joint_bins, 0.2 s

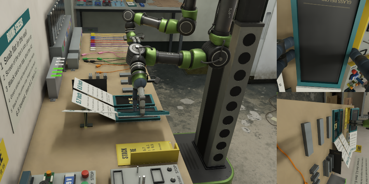R joints 24 -8 106 21 -109 -115, 368 -190 906, -9 89 -45, -5 45 89, 126, tips 0 -86 139, 12 84 140, -12 85 140. L joints -1 -5 101 -71 -92 -96, 430 392 900, 0 51 -86, 1 86 51, 86, tips 0 52 146, 12 -51 147, -12 -51 147. Torso joints 692. Base. Camera 590 1213 1463, -15 -85 -50, -99 15 5

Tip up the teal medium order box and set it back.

128 128 128 128 128 128 255 128 128 128 128 128 128 128 128 128 144 130 134 158 133 114 145 128 128 128 128 128 128 128 128 128 128 128 128 128
